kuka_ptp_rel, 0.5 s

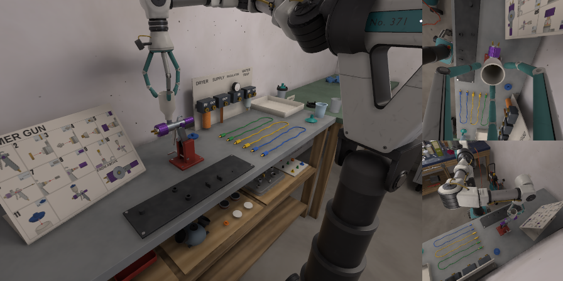R joints 43 111 -47 104 -76 85 -87, 314 -553 311, 0 0 -100, -9 -100 0, 62, tips 0 -38 200, 33 19 200, -32 18 200. Torso joints 500. Base. Camera 529 217 530, -40 -79 -46, -89 46 -2

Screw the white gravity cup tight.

PTP_REL {A1 -0.99, A2 0.35, A3 0.31, A4 -0.02, A5 0.50, A6 -0.61, A7 22.08}
GRIP(40.2)
SET_thumb({thumb_x 0.0, thumb_y 7.5, thumb_z 0.0})
SET_index({index_x -6.3, index_y -4.5, index_z -0.5})
SET_middle({middle_x 3.6, middle_y -2.2, middle_z -0.4})
SET_torso({t1 0.8})
